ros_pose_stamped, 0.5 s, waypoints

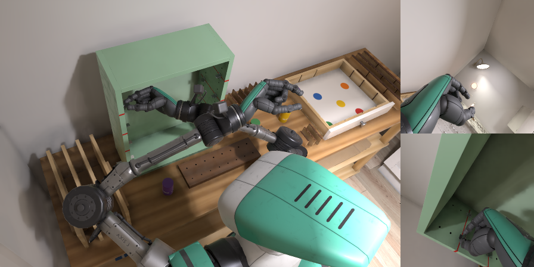R 564 162 398, 4 100 5, 100 -3 -4, 2, tips 15 34 125, 16 57 126, 6 44 68, -10 41 61, -21 40 55. L 282 -159 574, -63 -77 11, -76 58 -30, 9, tips 15 -30 124, 15 -65 125, 7 -43 74, -10 -40 66, -22 -39 59. Base. Camera -32 327 1126, 47 -34 -81, -46 -88 10
right_pose: {position: {x: 0.5638, y: 0.1621, z: 0.3981}, orientation: {x: -0.504, y: -0.469, z: -0.513, w: 0.513}}
right_gripper: {position: 0.0020}
right_thumb: {thumb_x: 0.0154, thumb_y: 0.0337, thumb_z: 0.1246}
right_index: {index_x: 0.0157, index_y: 0.0574, index_z: 0.1262}
right_middle: {middle_x: 0.0060, middle_y: 0.0441, middle_z: 0.0681}
right_ring: {ring_x: -0.0103, ring_y: 0.0406, ring_z: 0.0610}
right_little: {little_x: -0.0214, little_y: 0.0404, little_z: 0.0549}
left_pose: {position: {x: 0.2816, y: -0.1591, z: 0.5745}, orientation: {x: 0.192, y: -0.637, z: 0.418, w: 0.619}}
left_gripper: {position: 0.0091}
left_thumb: {thumb_x: 0.0150, thumb_y: -0.0296, thumb_z: 0.1239}
left_index: {index_x: 0.0151, index_y: -0.0645, index_z: 0.1252}
left_middle: {middle_x: 0.0067, middle_y: -0.0430, middle_z: 0.0741}
left_ring: {ring_x: -0.0097, ring_y: -0.0404, ring_z: 0.0656}
left_little: {little_x: -0.0215, little_y: -0.0391, little_z: 0.0593}
base: {forward: 0.0000, left: 0.0000, turn_left: 0.000}

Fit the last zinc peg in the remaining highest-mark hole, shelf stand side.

right_pose: {position: {x: 0.5645, y: 0.1629, z: 0.3976}, orientation: {x: -0.504, y: -0.468, z: -0.513, w: 0.513}}
right_gripper: {position: 0.0000}
right_thumb: {thumb_x: 0.0154, thumb_y: 0.0388, thumb_z: 0.1230}
right_index: {index_x: 0.0167, index_y: 0.0513, index_z: 0.1239}
right_middle: {middle_x: 0.0059, middle_y: 0.0441, middle_z: 0.0680}
right_ring: {ring_x: -0.0100, ring_y: 0.0404, ring_z: 0.0616}
right_little: {little_x: -0.0209, little_y: 0.0405, little_z: 0.0546}
left_pose: {position: {x: 0.2816, y: -0.1592, z: 0.5745}, orientation: {x: 0.192, y: -0.637, z: 0.418, w: 0.618}}
left_gripper: {position: 0.0093}
left_thumb: {thumb_x: 0.0149, thumb_y: -0.0294, thumb_z: 0.1239}
left_index: {index_x: 0.0149, index_y: -0.0644, index_z: 0.1251}
left_middle: {middle_x: 0.0066, middle_y: -0.0430, middle_z: 0.0743}
left_ring: {ring_x: -0.0099, ring_y: -0.0409, ring_z: 0.0651}
left_little: {little_x: -0.0213, little_y: -0.0391, little_z: 0.0593}
base: {forward: 0.0001, left: 0.0000, turn_left: 0.000}
